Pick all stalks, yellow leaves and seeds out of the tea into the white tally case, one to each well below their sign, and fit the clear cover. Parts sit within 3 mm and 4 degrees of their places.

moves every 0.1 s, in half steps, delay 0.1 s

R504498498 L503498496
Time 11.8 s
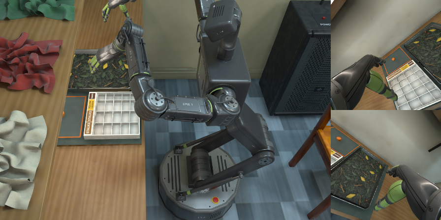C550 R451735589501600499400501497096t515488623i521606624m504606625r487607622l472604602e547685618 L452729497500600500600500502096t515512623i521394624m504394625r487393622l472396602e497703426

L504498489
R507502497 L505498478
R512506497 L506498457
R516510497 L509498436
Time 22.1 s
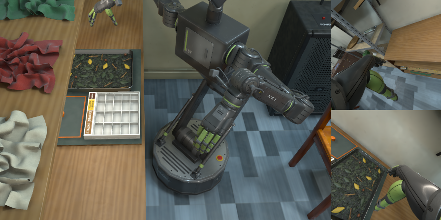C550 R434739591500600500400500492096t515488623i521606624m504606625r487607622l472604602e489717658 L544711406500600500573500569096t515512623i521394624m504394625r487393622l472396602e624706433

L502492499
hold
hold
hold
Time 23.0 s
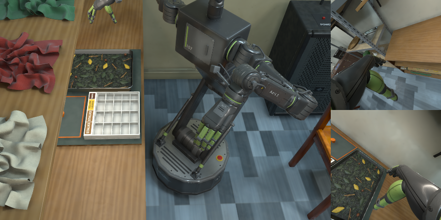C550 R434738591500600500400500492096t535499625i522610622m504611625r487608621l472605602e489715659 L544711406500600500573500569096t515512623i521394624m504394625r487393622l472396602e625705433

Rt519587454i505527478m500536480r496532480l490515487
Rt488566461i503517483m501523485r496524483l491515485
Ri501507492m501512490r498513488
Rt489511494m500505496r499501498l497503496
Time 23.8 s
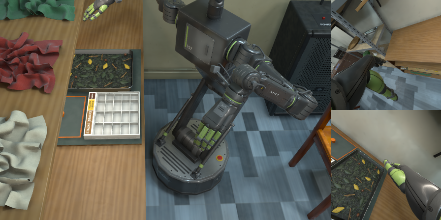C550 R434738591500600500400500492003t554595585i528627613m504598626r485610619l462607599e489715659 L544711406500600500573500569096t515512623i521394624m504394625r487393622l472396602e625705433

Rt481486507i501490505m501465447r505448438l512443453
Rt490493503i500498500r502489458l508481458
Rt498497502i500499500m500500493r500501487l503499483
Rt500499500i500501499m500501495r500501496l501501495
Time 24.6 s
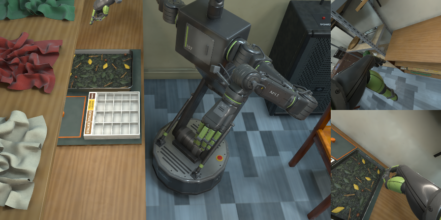C550 R433740591500600500400500492000t533578595i528606624m506540564r491538558l478538554e491715659 L544711406500600500573500569096t515512623i521394624m504394625r487393622l472396602e625705433

R496538511501498497500
R494544512501496497500
R493548514500496496500
R493550514500496496500
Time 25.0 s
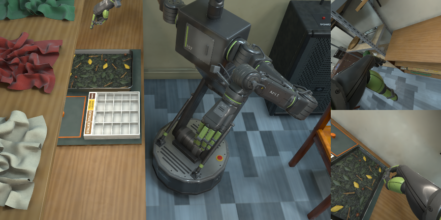C550 R432749593503600501401503489000t532578595i528606624m506540564r491538558l478538554e495714661 L544711406500600500573500569096t515512623i521394624m504394625r487393622l472396602e625705433

R493548514501496497500e516504506
R493548514501494497500e513508505
R493548512500496496500
R493548512500496496500
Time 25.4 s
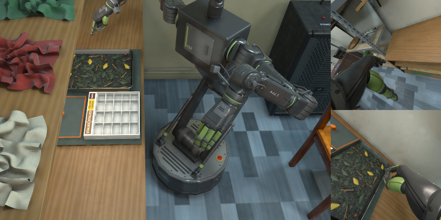C550 R431760596506600501401506486000t532578595i528606624m506540564r491538558l478538554e498715661 L544711406500600500573500569096t515512623i521394624m504394625r487393622l472396602e625704433

R493550512501496497500
R495548513501496497500
R495548513501496497500
R493548512501496497500e495504498
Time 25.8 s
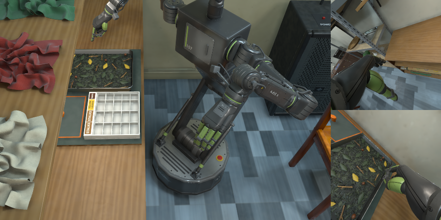C550 R429771599509600502402509483000t532578595i528606624m506540564r491538558l478538554e498713662 L544711406500600500573500569096t515512623i521394624m504394625r487393622l472396602e625704433

R493548512500494496500e492506497
R493548512500494496500e493502499
R493546512501496497500e490498498
R494542512501496497500e489504496
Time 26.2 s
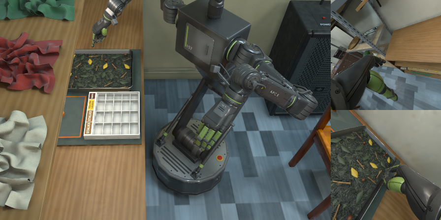C550 R428782602512599503403512479000t532578595i528606624m506540564r491538558l478538554e496714661 L544711406500600500573500569096t515512623i521394624m504394625r487393622l472396602e625704433

R495534509e489500496
R496524506e492502497
R499512503500500500500
hold
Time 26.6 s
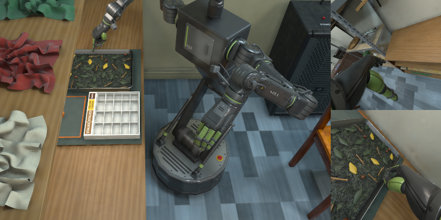C550 R427789604513599503403514478000t532578595i528606624m506540564r491538558l478538554e495714661 L544711406500600500573500569096t515512623i521394624m504394625r487393622l472396602e625704433

hold
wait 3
R503498501
hold
hold
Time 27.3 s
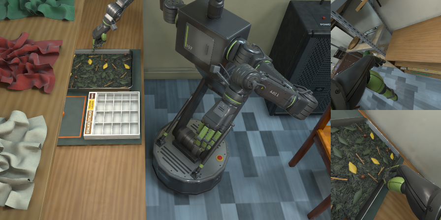C550 R427789604513599503403514478000t532578595i528606624m506540564r491538558l478538554e495714661 L544711406500600500573500569096t515512623i521394624m504394625r487393622l472396602e625704433

hold
R500508500
R499518503
R499522503500498500500
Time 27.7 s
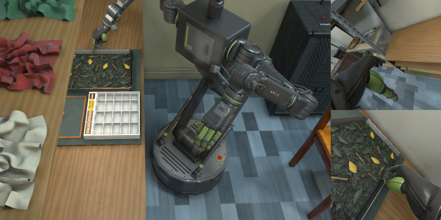C550 R427791604513599503403514478000t532578595i528606624m506540564r491538558l478538554e494714660 L544711406500600500573500569096t515512623i521394624m504394625r487393622l472396602e625704433

R498520501
R500510500
hold
hold
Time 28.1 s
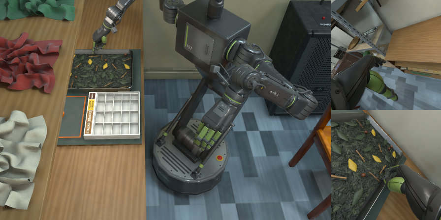C550 R427794604513599503404514477000t532578595i528606624m506540564r491538558l478538554e493714660 L544711406500600500573500569096t515512623i521394624m504394625r487393622l472396602e625704433

hold
R500502500
R500506500
R500508500
hold
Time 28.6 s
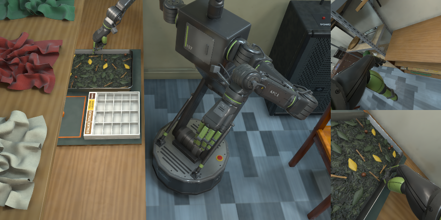C550 R427795604513599503404514477000t532578595i528606624m506540564r491538558l478538554e493715660 L544711406500600500573500569096t515512623i521394624m504394625r487393622l472396602e625704433

Ri501503498
Ri501504498
Ri501504497
Ri501505496
R504496494
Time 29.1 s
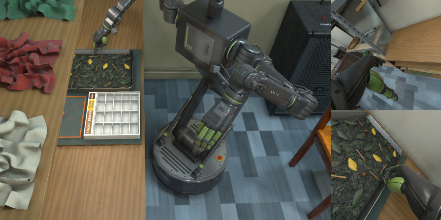C550 R427795604513599503404514477000t532578595i529608623m506540564r491538558l478538554e493715660 L544711406500600500573500569096t515512623i521394624m504394625r487393622l472396602e625704433

R506494488i501504496
R509494482i500501499
R514496478
R517498476i500499501e495508498
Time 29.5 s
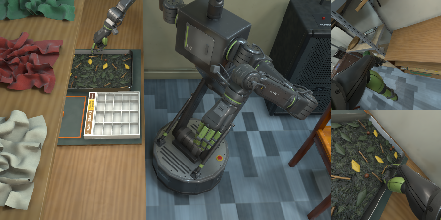C550 R429795601513599503404514477000t532578595i529611620m506540564r491538558l478538554e492715660 L544711406500600500573500569096t515512623i521394624m504394625r487393622l472396602e625704433

R516498477i500499501e495510498
R514498482
R507498488
R504496494
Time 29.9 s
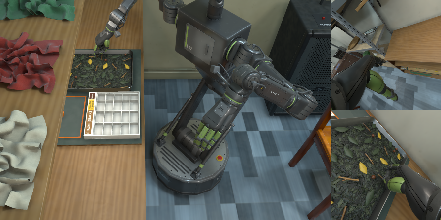C550 R431795597513599503404514477000t532578595i529610621m506540564r491538558l478538554e491716659 L544711406500600500573500569096t515512623i521394624m504394625r487393622l472396602e625704433

R502490499
R501480502
R503476501
R502484499
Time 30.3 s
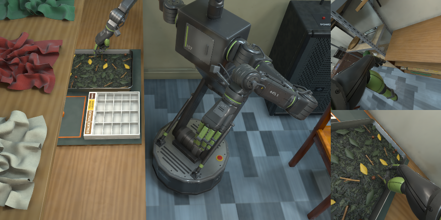C550 R431791597513599503404514477000t532578595i529610621m506540564r491538558l478538554e492715660 L544711406500600500573500569096t515512623i521394624m504394625r487393622l472396602e625704433

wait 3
R500498500
R502498499500502500500
R505498496500510500500
R509496491500518500500
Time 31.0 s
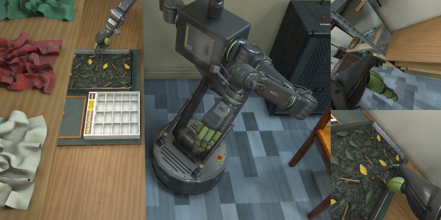C550 R432791597514599503403514478000t532578595i529610621m506540564r491538558l478538554e492715660 L544711406500600500573500569096t515512623i521394624m504394625r487393622l472396602e625704433

R515496486501532502500
R522498481501546502500e475514490
R522498476499554503500e459516480
R520498473500560504500e441514468
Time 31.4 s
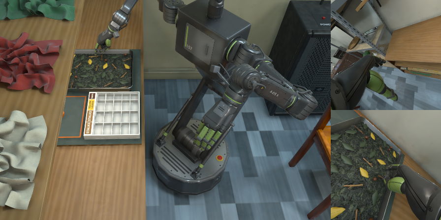C550 R435791593513599500401513506000t532578595i529610621m506540564r491538558l478538554e486718657 L544711406500600500573500569096t515512623i521394624m504394625r487393622l472396602e625705433

R517498470502562504500e423506459
R512498470501562502500e418504448
R510500471501564502500
R508498474501564502500
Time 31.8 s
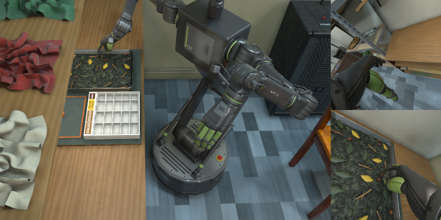C550 R438790586509599495414510549000t532578595i529610621m506540564r491538558l478538554e469719647 L544711406500600500573500569096t515512623i521394624m504394625r487393622l472396602e625704433

R504498476503564501500
R500498478503562501500
R497498479503562501500
R494498483501564502500
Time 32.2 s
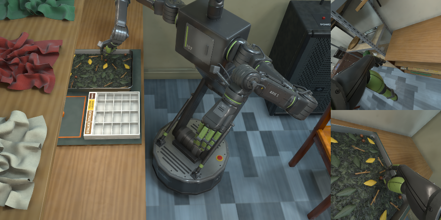C550 R439790581504600494451508587000t532578595i529610621m506540564r491538558l478538554e456718633 L544711406500600500573500569096t515512623i521394624m504394625r487393622l472396602e625705433

R491498486501562502500
R489498492503562501500
R487498495503562501500
R486498498503562501500e482494471
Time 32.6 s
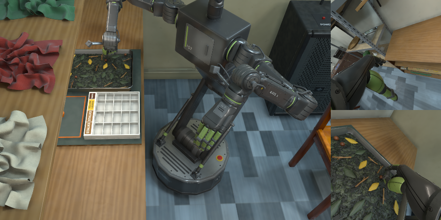C550 R436790578501600494490506599000t532578595i529610621m506540564r491538558l478538554e450718624 L544711406500600500573500569096t515512623i521394624m504394625r487393622l472396602e625705433

R487498500502562499500
R485498505502562499500
R485500511502562499500
R487498515502562499500
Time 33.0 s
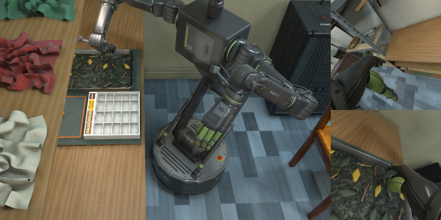C550 R433790578499600497537503593000t532578595i529610621m506540564r491538558l478538554e448717621 L544711406500600500573500569096t515512623i521394624m504394625r487393622l472396602e625704433

R488498517502562499500
R490498520502560499500
R492500526502560499500
R493498528501562497500
